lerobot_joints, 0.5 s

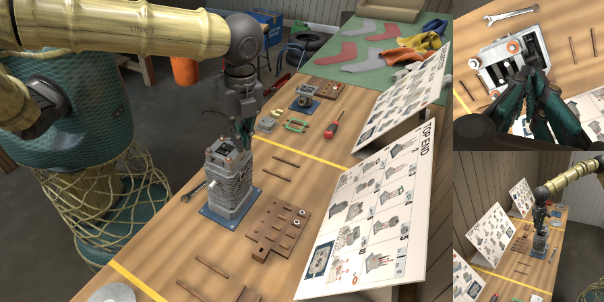R joints 146 32 40 100 -46 -74 93, 723 -190 235, 0 1 -100, 79 61 0, 6. Torso joints 464. Base. Camera 877 -678 655, -27 70 -66, 94 33 -4
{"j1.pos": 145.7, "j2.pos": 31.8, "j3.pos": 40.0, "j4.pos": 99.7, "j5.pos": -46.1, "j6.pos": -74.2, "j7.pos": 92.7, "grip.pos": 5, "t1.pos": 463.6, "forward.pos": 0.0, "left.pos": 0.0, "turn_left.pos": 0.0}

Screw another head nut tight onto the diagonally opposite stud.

{"j1.pos": 151.4, "j2.pos": 24.2, "j3.pos": 29.0, "j4.pos": 99.6, "j5.pos": -36.2, "j6.pos": -68.2, "j7.pos": 137.0, "grip.pos": 0, "t1.pos": 463.1, "forward.pos": -0.1, "left.pos": 0.1, "turn_left.pos": 0.0}
